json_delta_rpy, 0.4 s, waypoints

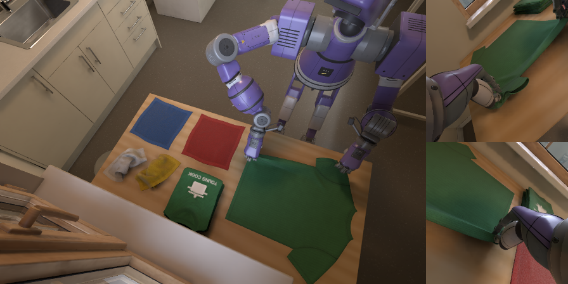R 466 -170 865, -13 0 -99, 99 -1 -13, 0, tips 14 50 120, 22 58 126, 3 54 125, -12 49 122. L 391 176 906, -9 2 -100, -98 18 9, 0, tips 15 -47 121, 22 -57 125, 3 -54 124, -12 -50 122. Base. Camera 869 -120 1816, -37 -24 -90, -40 91 -8

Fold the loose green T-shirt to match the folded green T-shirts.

{"right": {"position": {"x": 15.7, "y": -1.1, "z": 14.8}, "rotation": {"roll": -0.1, "pitch": 5.3, "yaw": 0.0}, "thumb": {"thumb_x": 6.7, "thumb_y": 30.0, "thumb_z": -19.1}, "index": {"index_x": -3.1, "index_y": -27.5, "index_z": -13.5}, "middle": {"middle_x": 2.1, "middle_y": -13.5, "middle_z": -7.2}, "ring": {"ring_x": 0.0, "ring_y": -1.0, "ring_z": 0.0}}, "left": {"position": {"x": 50.6, "y": 1.0, "z": 31.9}, "rotation": {"roll": 1.0, "pitch": 3.9, "yaw": 2.7}, "thumb": {"thumb_x": 6.0, "thumb_y": -32.9, "thumb_z": -21.0}, "index": {"index_x": -2.7, "index_y": 26.2, "index_z": -13.3}, "middle": {"middle_x": 1.8, "middle_y": 11.9, "middle_z": -6.4}, "ring": {"ring_x": 0.0, "ring_y": 1.0, "ring_z": 0.0}}, "base": {"forward": 0.2, "left": 0.0, "turn_left": 0.0}}
